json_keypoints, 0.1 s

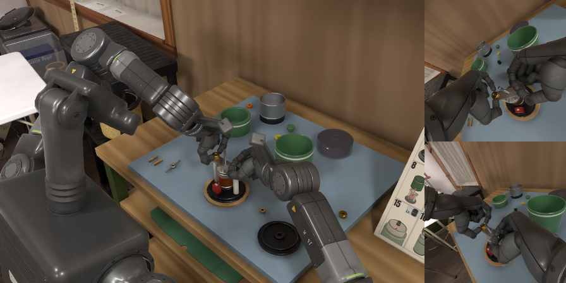R 433 -19 105, -37 73 -57, 89 46 1, 0, tips 19 40 105, 19 53 105, 7 44 65, -10 42 59, -22 40 53. L 436 35 108, 0 0 -100, -95 -30 0, 8, tips 16 -32 106, 20 -66 108, 7 -44 70, -10 -41 63, -21 -40 56. Base. Camera -84 -587 745, 52 62 -59, 74 -67 -6
{"right": {"points": [477.3, -107.2, 173.2, 423.6, -23.7, 104.9, 441.4, -14.5, 105.2], "thumb": [19.5, 40.4, 104.7], "index": [19.3, 53.1, 104.9], "middle": [6.9, 43.8, 65.4], "ring": [-10.0, 42.0, 58.5], "little": [-21.9, 40.3, 53.4]}, "left": {"points": [435.7, 34.6, 227.8, 422.1, 30.5, 107.8, 449.2, 39.0, 107.8], "thumb": [16.2, -31.6, 105.6], "index": [19.8, -65.9, 107.9], "middle": [6.5, -44.2, 69.6], "ring": [-9.8, -40.9, 63.2], "little": [-21.0, -40.4, 56.3]}, "base": [0.0, 0.0, 0.000]}

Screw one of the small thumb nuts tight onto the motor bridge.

{"right": {"points": [478.0, -108.0, 165.2, 423.5, -25.0, 97.0, 441.6, -15.6, 97.0], "thumb": [17.6, 40.7, 105.1], "index": [18.5, 54.6, 106.8], "middle": [6.9, 43.8, 65.3], "ring": [-10.1, 42.2, 59.1], "little": [-21.3, 40.7, 54.2]}, "left": {"points": [436.2, 34.1, 227.6, 425.2, 30.9, 107.6, 446.8, 37.7, 107.6], "thumb": [18.8, -36.1, 104.1], "index": [18.6, -59.3, 106.4], "middle": [6.5, -44.1, 69.2], "ring": [-9.9, -40.9, 63.4], "little": [-21.0, -40.4, 55.8]}, "base": [0.2, -0.1, -0.001]}
